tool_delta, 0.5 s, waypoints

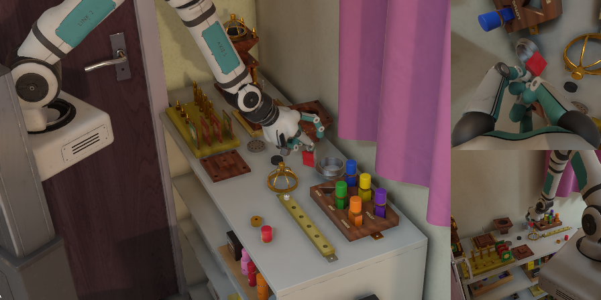R 128 1008 1511, 60 76 23, -55 19 81, 14, tips 0 -12 145, -22 7 87, -9 -14 111, -8 14 148, -39 -13 146. Base. Camera 1115, -4 55 83, 100 8 0

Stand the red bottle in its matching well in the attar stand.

R515447502528511533487t500505497i501499506m498498493r504491496l500500500
